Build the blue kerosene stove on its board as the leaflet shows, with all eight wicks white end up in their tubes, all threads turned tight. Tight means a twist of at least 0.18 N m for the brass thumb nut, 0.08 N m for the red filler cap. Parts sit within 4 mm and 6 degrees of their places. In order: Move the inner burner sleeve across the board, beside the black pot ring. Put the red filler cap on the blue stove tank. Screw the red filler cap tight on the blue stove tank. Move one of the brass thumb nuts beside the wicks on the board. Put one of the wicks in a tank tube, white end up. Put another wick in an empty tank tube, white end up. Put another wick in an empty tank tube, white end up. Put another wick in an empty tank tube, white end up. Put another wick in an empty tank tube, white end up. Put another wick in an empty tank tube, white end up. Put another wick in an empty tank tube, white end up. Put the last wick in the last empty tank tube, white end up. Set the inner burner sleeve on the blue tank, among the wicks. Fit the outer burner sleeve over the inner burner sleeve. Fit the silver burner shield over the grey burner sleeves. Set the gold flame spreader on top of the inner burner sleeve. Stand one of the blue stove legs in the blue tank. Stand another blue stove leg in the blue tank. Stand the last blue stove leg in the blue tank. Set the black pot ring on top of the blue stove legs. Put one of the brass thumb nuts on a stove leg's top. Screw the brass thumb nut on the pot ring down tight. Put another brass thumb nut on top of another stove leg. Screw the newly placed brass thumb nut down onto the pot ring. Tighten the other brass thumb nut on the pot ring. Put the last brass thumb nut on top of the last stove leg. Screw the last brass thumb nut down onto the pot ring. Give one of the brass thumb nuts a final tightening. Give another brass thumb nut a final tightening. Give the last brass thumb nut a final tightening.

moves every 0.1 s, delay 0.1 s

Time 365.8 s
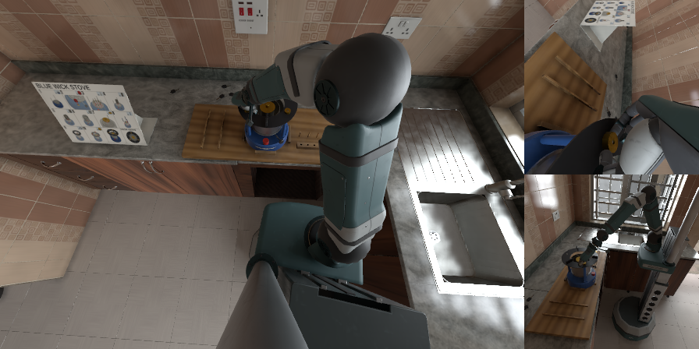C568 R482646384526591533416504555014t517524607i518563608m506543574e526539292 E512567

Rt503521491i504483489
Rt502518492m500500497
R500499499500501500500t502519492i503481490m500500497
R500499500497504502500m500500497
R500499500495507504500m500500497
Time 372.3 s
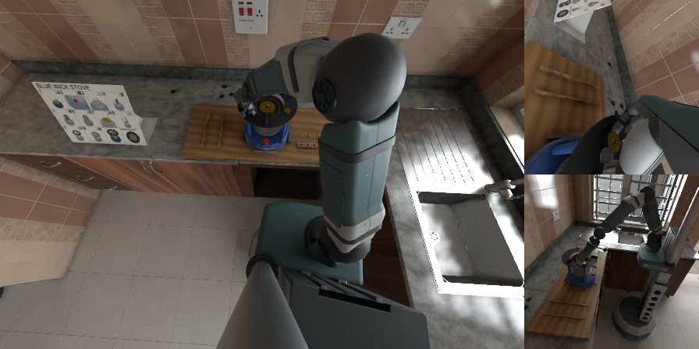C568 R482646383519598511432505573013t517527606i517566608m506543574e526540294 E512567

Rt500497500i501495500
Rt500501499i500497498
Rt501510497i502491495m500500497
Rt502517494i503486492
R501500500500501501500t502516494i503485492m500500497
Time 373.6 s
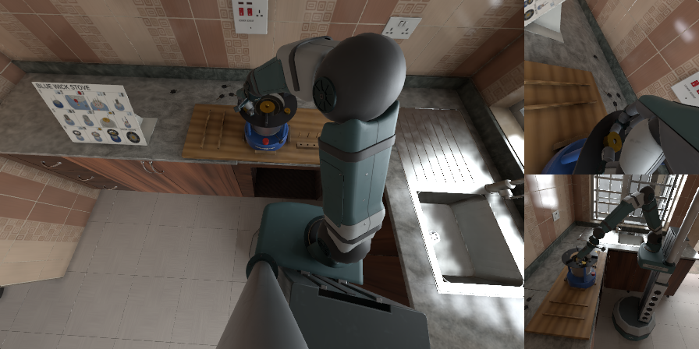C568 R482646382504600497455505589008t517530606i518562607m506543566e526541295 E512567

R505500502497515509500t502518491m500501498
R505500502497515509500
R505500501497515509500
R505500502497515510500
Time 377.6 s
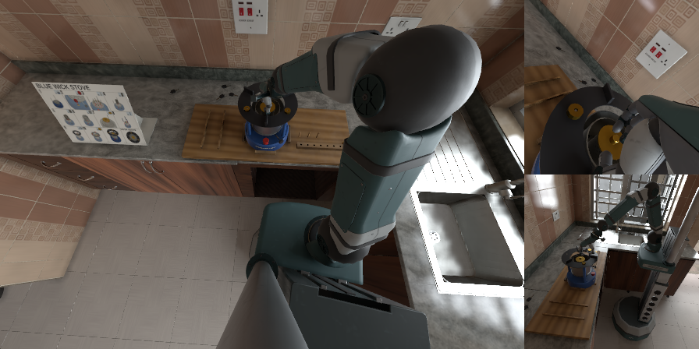C568 R501639381494600498480501598020t517522606i517571607m506544574e535535287 E512567

R524497499501494492500
R525497499501494492500
R525497500501494493500
R525497499501495493500
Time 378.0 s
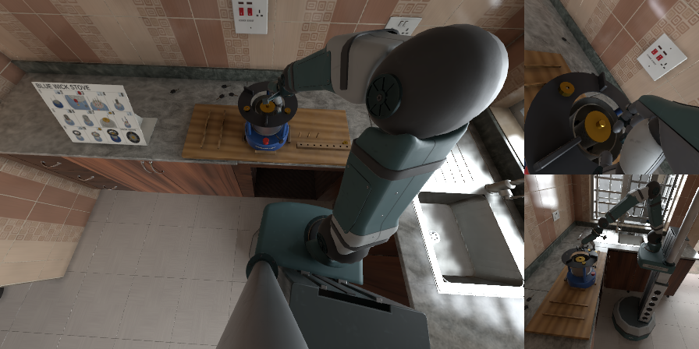C568 R512638381505600500471502596020t517522606i517571607m506544574e538534284 E512567

R524498499501495493500
R524500499501494493500
R523503500501495493500
R518509500500496495500
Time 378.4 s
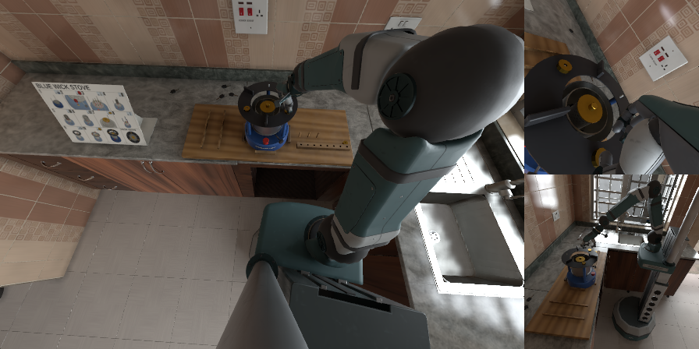C568 R522637380515599502464503593020t517522606i517571607m506544574e540533283 E512567

R511512500500498497500
R505509500
hold
hold
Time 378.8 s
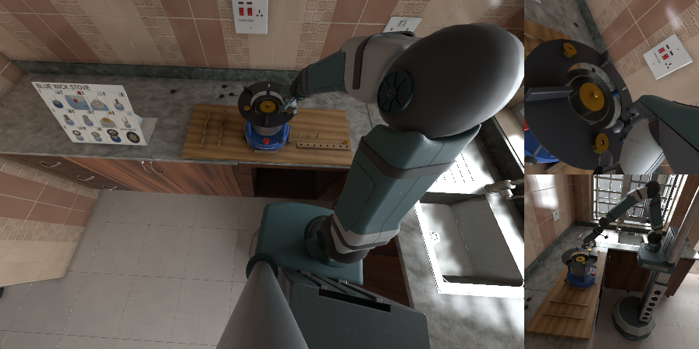C568 R526641380518598503462505592020t517522606i517571607m506544574e541533284 E512567

hold
R500506500t500502500i500498500
R499511499500499500500t500504499i500496499m500500498
R499512499t500501500i500499500m500500499
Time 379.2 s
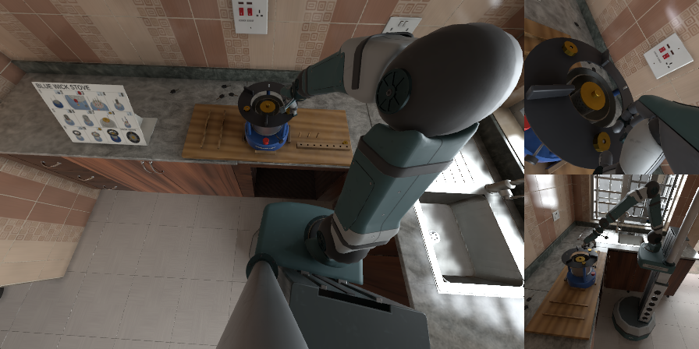C568 R526643380518598503462505592019t517523606i517571607m506544574e541534285 E512567

R500510499m500500501
R500506500500500500500m500500501
R500502500m500500501
R500500500
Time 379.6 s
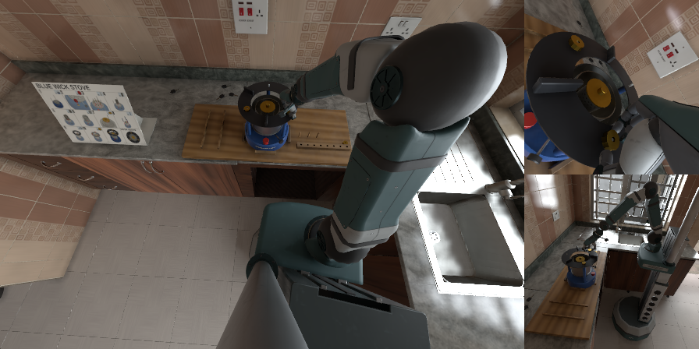C568 R526646380519598503461505592018t517524606i517570607m506544574e540535287 E512567

hold
Rt501505500i501495500
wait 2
Rt500501500i500495500
Rt500497500i499500500
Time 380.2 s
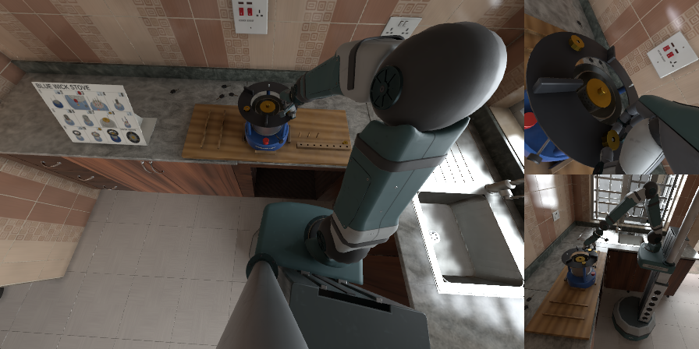C568 R526646380519598503461505592012t517527606i518565608m506544574e540535287 E512567

Rt500505498i501493497m500500498
Rt501513494i503487493m500500497
Rt502519492i504482490m500500497
Rm500500497
R500500500499504502500t502519491i504481490m500500497
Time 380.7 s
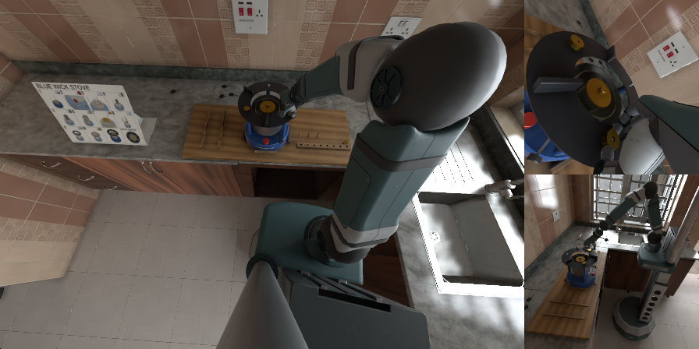C568 R526646380519598503461505592010t518529606i518563607m506544571e540535287 E512567

R500500500498508505500m500500497
R500500500498511507500m500500497
R500500500498514509500m500500497
R500501500497515509500
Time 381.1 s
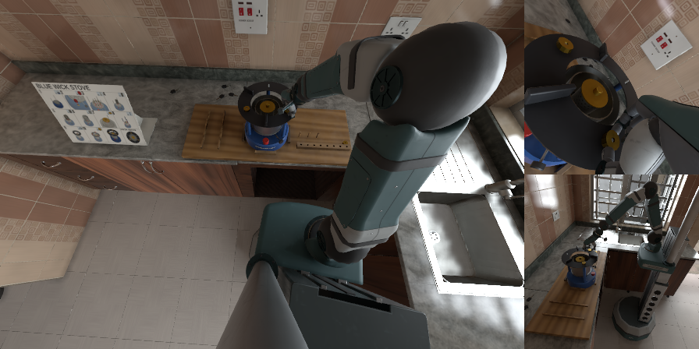C568 R525646380511599499472504596009t515529607i518563607m506544568e540535288 E512567

R501501500497515509500m500500497
R501501500498515509500
R502501499499516510500
R502500499500515510500m500501498
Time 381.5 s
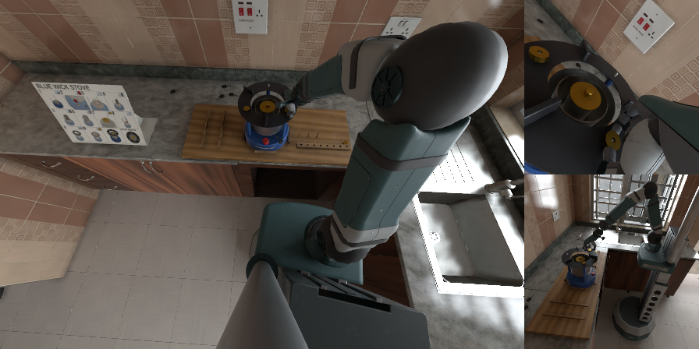C568 R525646379496600495493505600008t514530606i518562607m506544564e541535288 E512567

R501500499500515510500
R502500499501515510500
R502500499501515510500
R502500499502515510500t508518490i503483491
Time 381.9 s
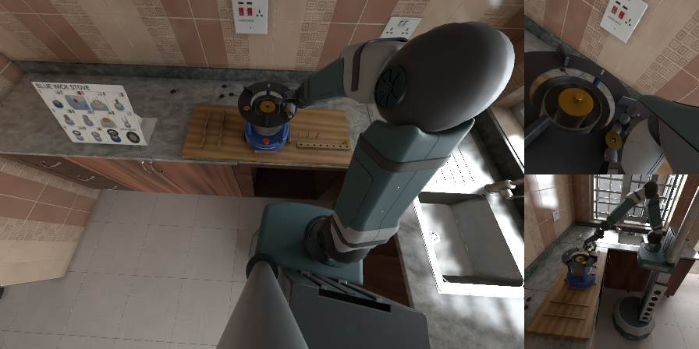C568 R524646379481598498513504599008t512531606i518562607m506545563e541534287 E512567

R503500499502514510500
R504500499502512509500
R502499500502509507500
R501499501501505504500t510516491i500482488
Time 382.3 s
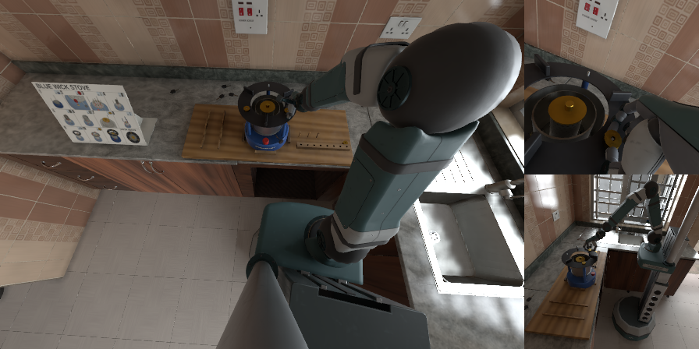C568 R524647379469595505530505595006t512532605i523562608m506545563e541534286 E512567

hold
hold
R502500500500501500500t512516491i504482490
R503500500
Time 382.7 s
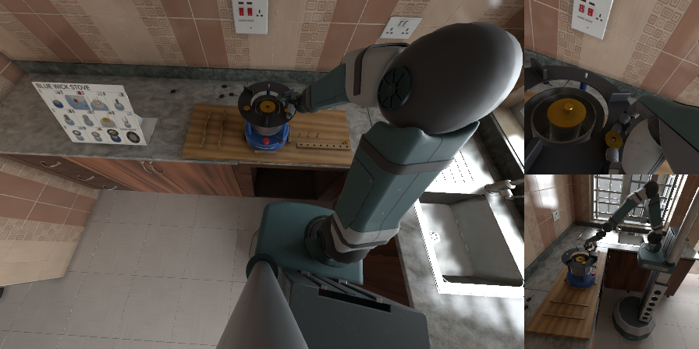C568 R523646379467594507532504595007t511532606i518563608m506545563e541534286 E512567

hold
Rt509513494i503486493
Rt503505498i501495498
Rt500499500i500501500
Rt500497500i499503500
Rt500495500i499504500
Rt502491502i498507499m500499505
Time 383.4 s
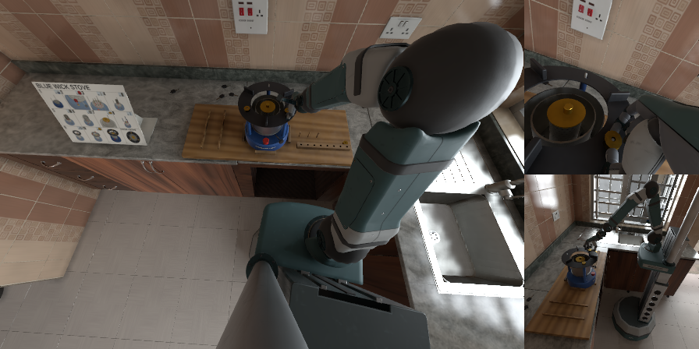C568 R524646379467594507533504594011t511530606i518566608m506545563e542534286 E512567

Rt505490502m500498507
Rt505495500i499503499m500499509
Rt504499499m500500506
Rt502502499i500499500m500501504
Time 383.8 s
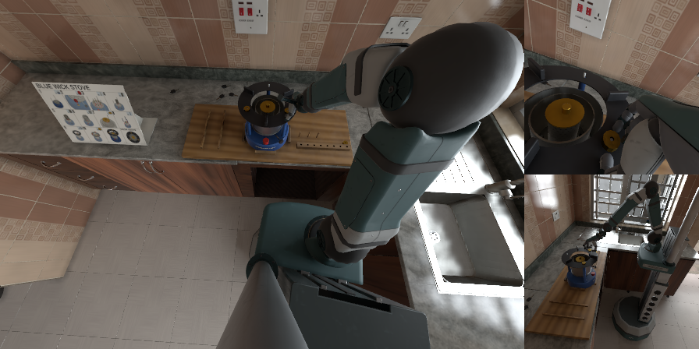C568 R524646379467594507533505594022t515521607i517572607m506543569e542534286 E512567

Rm500500502
Rm500500502
hold
R499499500
R496495501500499500500
R493490502
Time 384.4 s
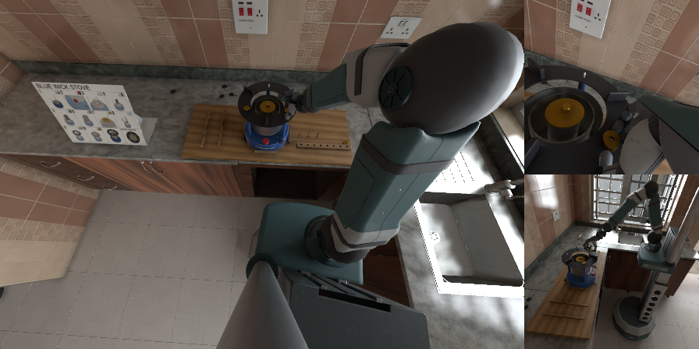C568 R524646379467594507533505594020t517523606i517571607m506543574e542534286 E512567

R490484503500498500500
R488481504500497500500
R490483503500497499500
R493486501
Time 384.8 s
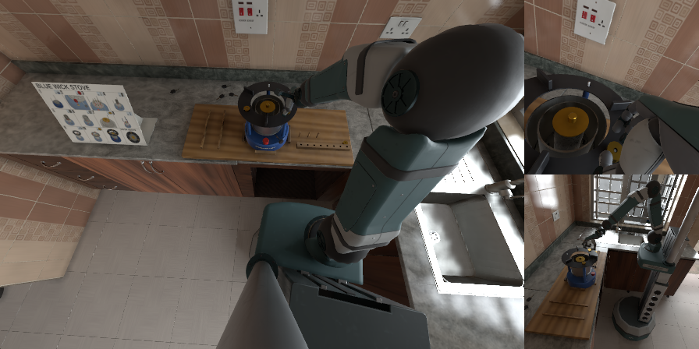C568 R520640381467594506530505595020t517523606i517571607m506543574e541533283 E512567

R497492500500499500500
hold
hold
hold
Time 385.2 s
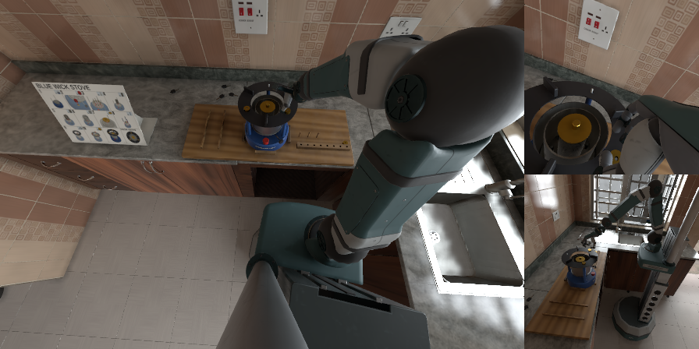C568 R519637381467594506529504596020t517523606i517571607m506543574e541532281 E512567

Rt500499501i499501502
Rt501494509i498508511
Rt501483516i498521517
Rt501473516i499527514
Rt498471508i501522506
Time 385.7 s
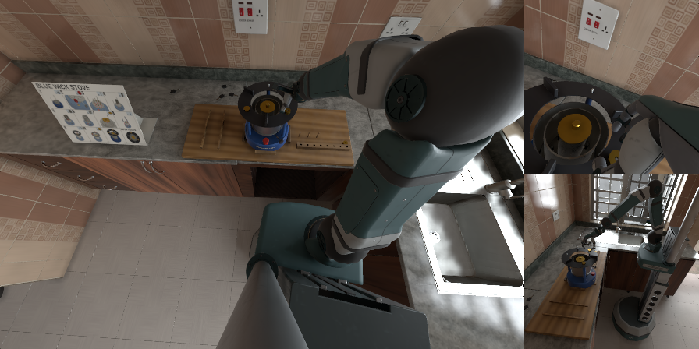C568 R519637381467594506529504596038t518512619i514586622m506543574e541532281 E512567

Rt499482502
Rt498493499i501506499
Rt499497499
hold
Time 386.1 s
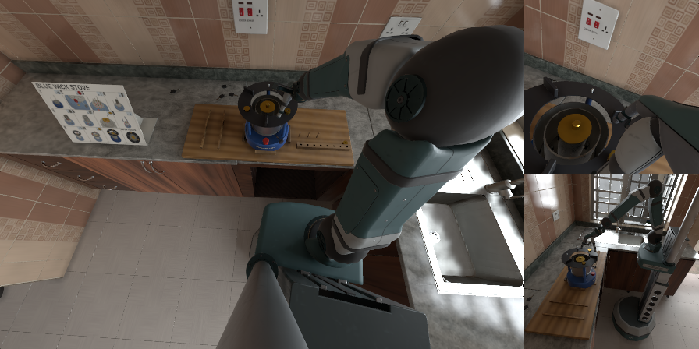C568 R519637381467594506529504596069t516490624i516604624m506543574e541532281 E512567

hold
hold
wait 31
R502494500500499499500t500506501i500497501
R504486499500497497500t500517501i500488501
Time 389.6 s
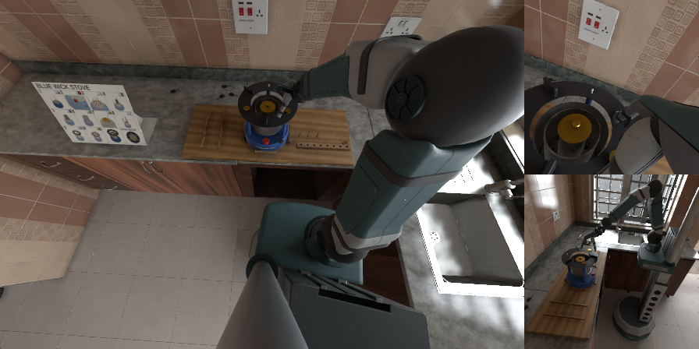C568 R519637381467594506528504596071t515488623i516604624m506543574e541532281 E512567

R506476498500496496500i500487501
R507469498500495495500t499513500i499488500
R508466498500495495500t499513500i499490499
R507468498500495495500t500515500i500488500
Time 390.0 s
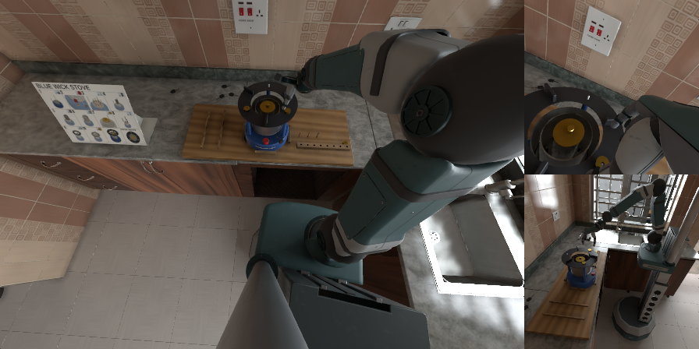C568 R522624380474596504522502598044t515507624i515588625m506543574e543530273 E512567

R506475498500495496500t500515500i500488500
R504483499500496497500t500511500i500488500
R502491499t500502500i500496500
Rt501513497i501485497m500500497
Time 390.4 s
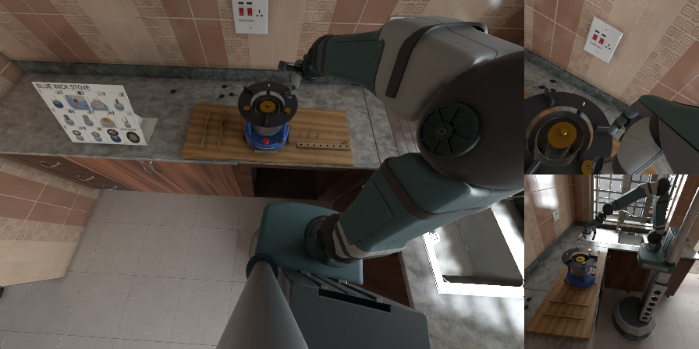C568 R524617379478598503517501598023t515521624i515575625m506543574e543529269 E512567

R500500500500500500500t500499500i500498500m499500500
Rt501512497i502486497m500500499
R501500501t500497501i500502501m500500502 B500500501
Rt501509498i501490498m500500499 B500500504
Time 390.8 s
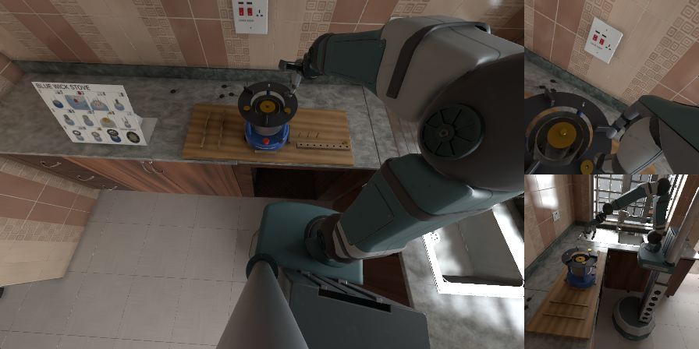C568 R524616379478598503517501599011t516528623i516566624m506543573e543529269 E512567

R501500500t500494502i499506502m500500501 B500500510
Ri499505501 B500500517
Rt499493502 B500500524
R499500500 B500500531
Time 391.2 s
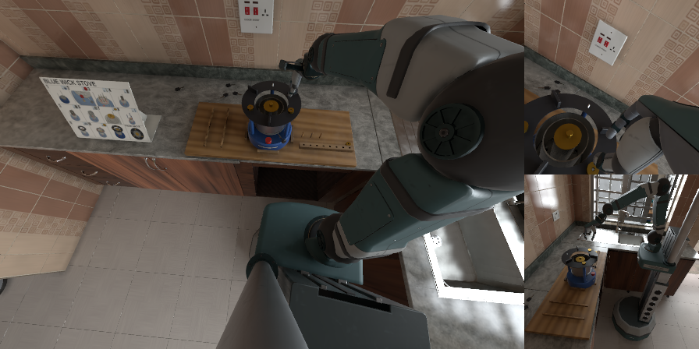C568 R524616379478598503517501598016t516525624i516569625m506543574e544529269 E512567

B500500538
B500500544
B500500550
B500500555
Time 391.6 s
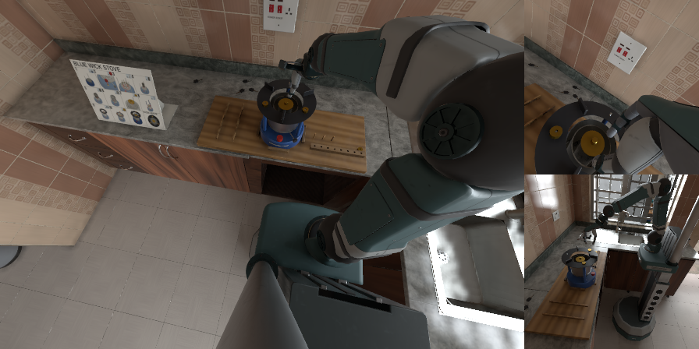C568 R524616379478598503517501599019t515523625i515571625m506543574e544529269 E512567

R499500499 B500500561
B500500565
B500500570
B500500574
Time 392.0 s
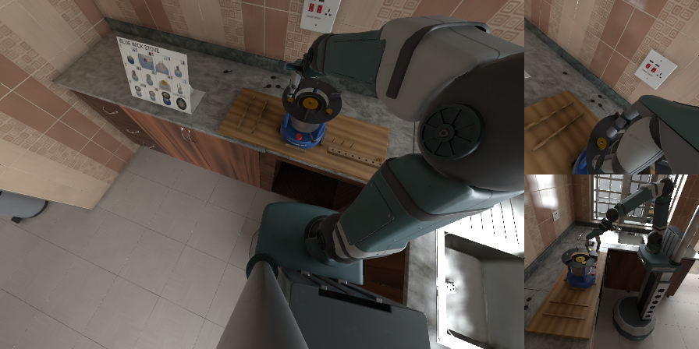C568 R524616379478598503517501599019t515523625i515571625m506543574e544529269 E512567

B500500578
B500500581
B500500583
B500500585
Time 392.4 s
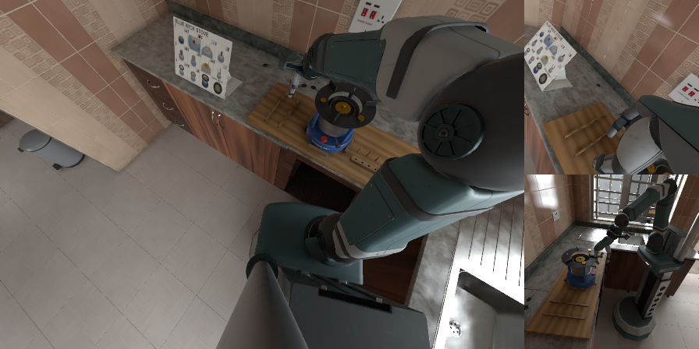C568 R524616379478598503517501599019t515523625i515571625m506543574e544529269 E512567

B500500587
B500500588
B500500588
B500500587
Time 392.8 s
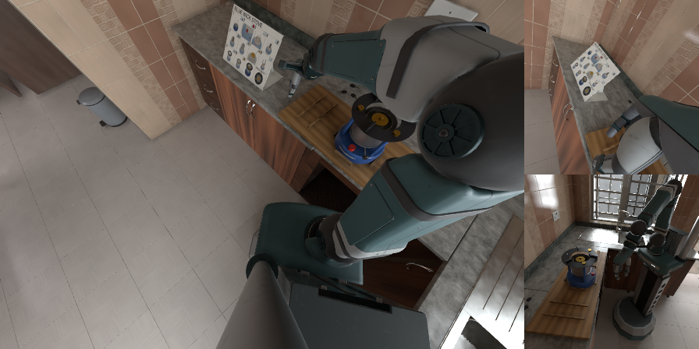C568 R524616379478598503517501599019t515523625i515571625m506543574e544529269 E512567

B500500586
B500500585
B500500583
B500500580
